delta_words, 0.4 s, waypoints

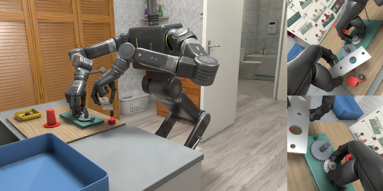R -294 308 1001, 0 100 -1, -22 -1 -98, 23, tips 14 29 124, 23 67 125, 6 67 125, -10 42 57, -22 42 51. L -167 251 935, 0 100 0, 97 0 25, 32, tips 16 -24 124, 23 -71 125, 6 -71 125, -10 -43 56, -22 -42 51. Base. Camera 361, -1 24 97, 100 3 0

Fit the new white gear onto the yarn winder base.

R right 14 up 57 away 33 tipaway 1 cw 5 open 7t500496500i500502500m501502500r500499507l500498505 L up 1 close 15t502472490i499515497m500513496r500500500l501500500 B500500500
